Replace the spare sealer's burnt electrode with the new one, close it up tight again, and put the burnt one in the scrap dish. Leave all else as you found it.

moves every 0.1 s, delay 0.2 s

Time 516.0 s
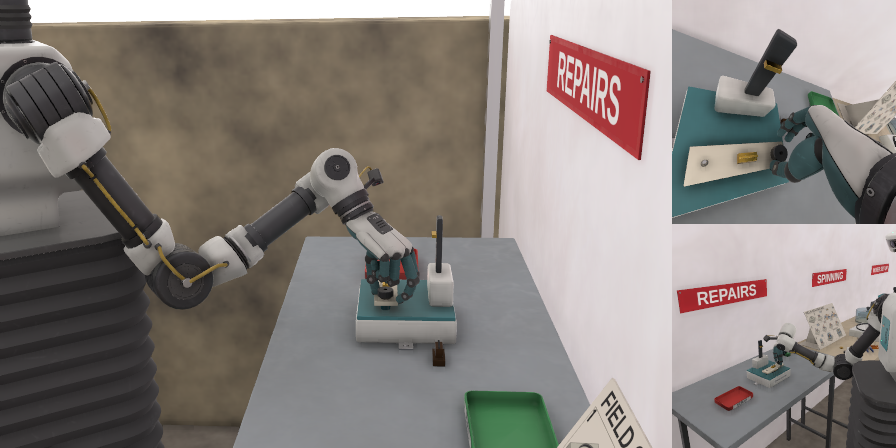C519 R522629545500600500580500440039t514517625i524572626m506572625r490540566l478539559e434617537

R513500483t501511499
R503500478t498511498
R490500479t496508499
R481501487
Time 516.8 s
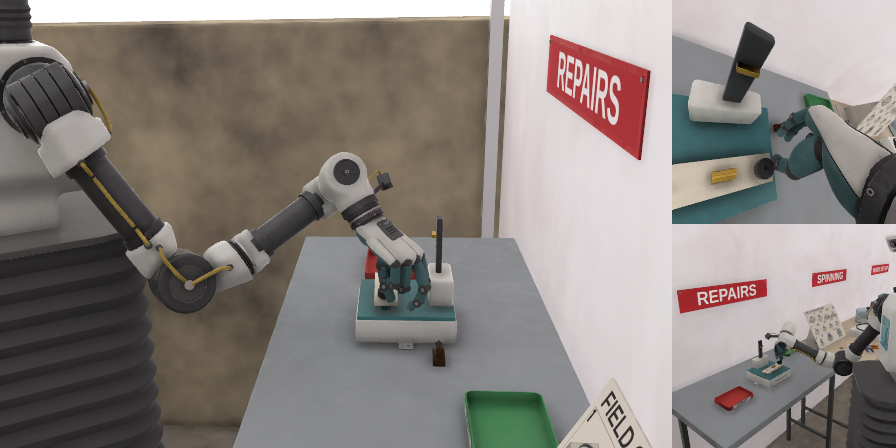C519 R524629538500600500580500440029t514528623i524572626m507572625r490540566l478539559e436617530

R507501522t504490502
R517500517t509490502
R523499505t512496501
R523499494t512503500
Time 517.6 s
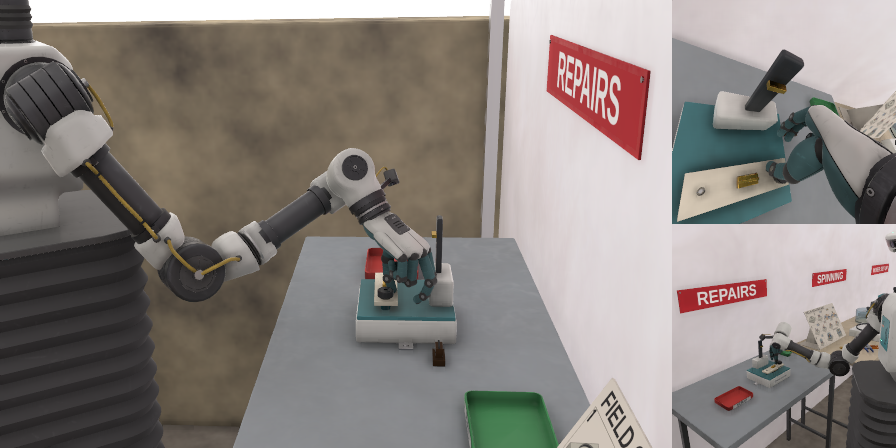C519 R529629543500600500580500441041t521516625i524572626m507572625r490540566l478539559e439614536

R476501499t493501499
R476500510500498500500t492495500
R480495522500494501500t493491501
R486490529500487501500t496487503
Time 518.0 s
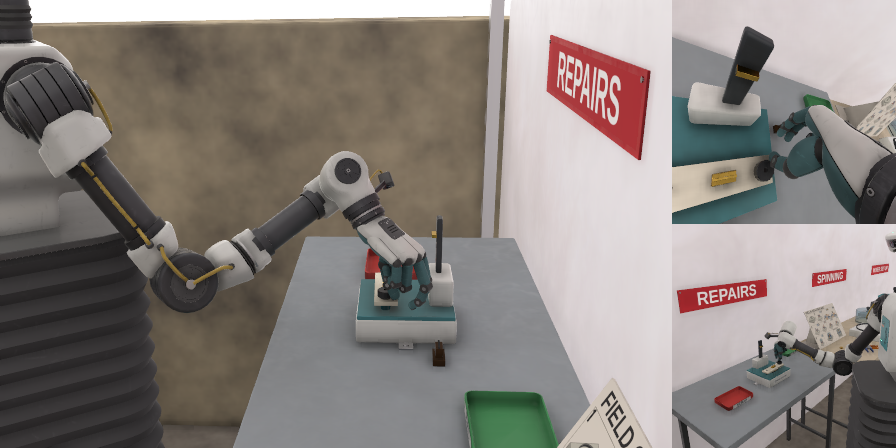C519 R525629538501600500580499440026t520531623i524572626m507572625r490540566l478539559e436616530

R492491524500473500500t500484503
R497496513500460500500t503488502
R499500501500452500500t503498500
R500499499500450500500t502503500
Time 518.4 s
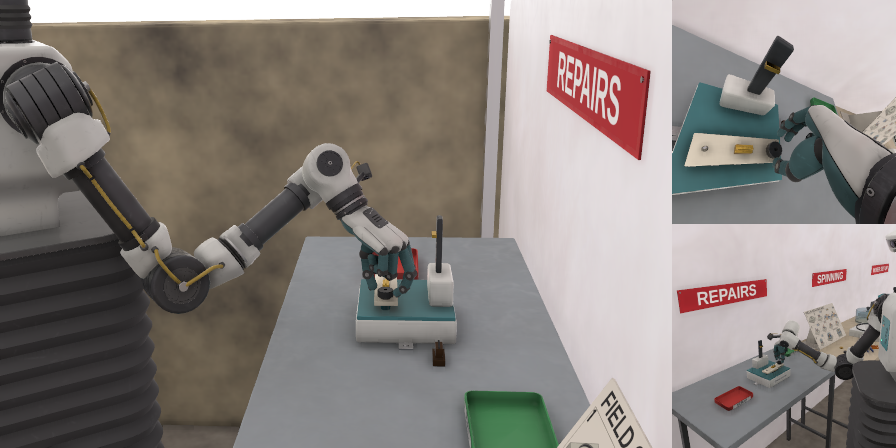C519 R520626546500600500589500454035t512522624i524572626m507572625r490540566l478539559e432618535

R499499500501449500500
R499499501501450500500t501503500
R498499501501450500500
R499501501501452500500
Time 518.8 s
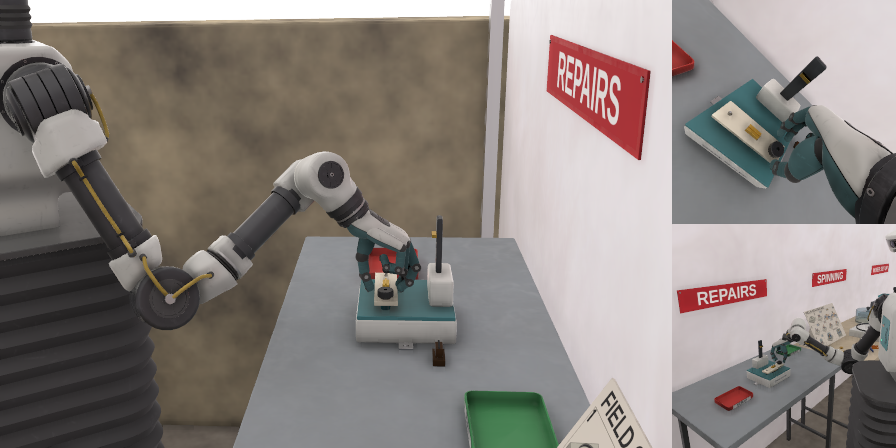C519 R520626546500600499599500515036t514520625i524572626m507572625r490540566l478539559e432617514

R499506501501462500500
R499511501501475500500
R499510501501488500500
hold
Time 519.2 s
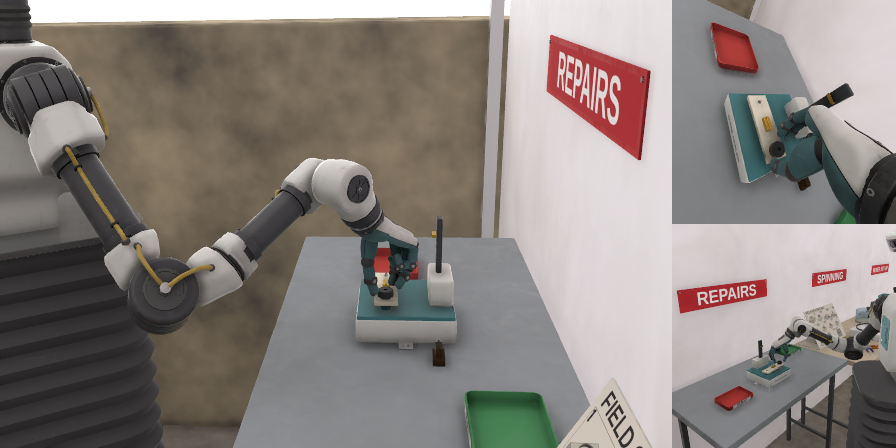C519 R520627546500600499573500569035t515521625i524572626m507572625r490540566l478539559e437608495

hold
hold
hold
Rt500512500i500487500m500488500
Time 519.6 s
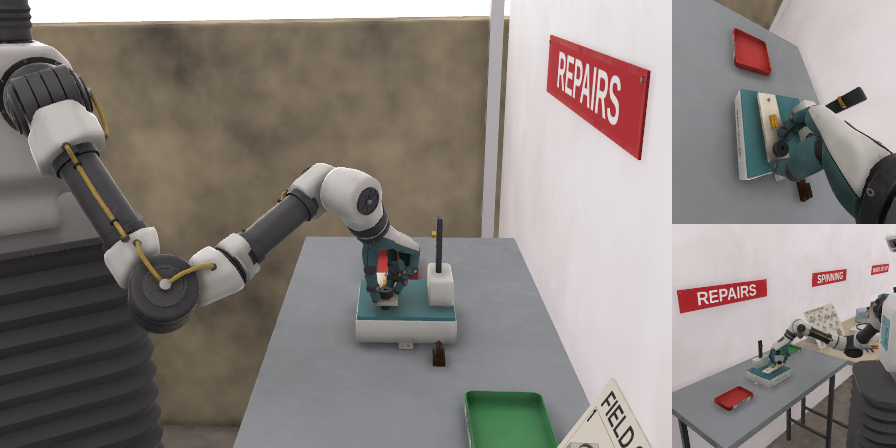C519 R520629546500600500565500576035t515521625i524572626m507572625r490540566l478539559e438607494

hold
Rt500504500i500496500m500497500
Rt501511496i499497498m499497497r500500499l501500499
Rt502522492i498492496m499491495r500500497l501500497
Rt502521493m499491496
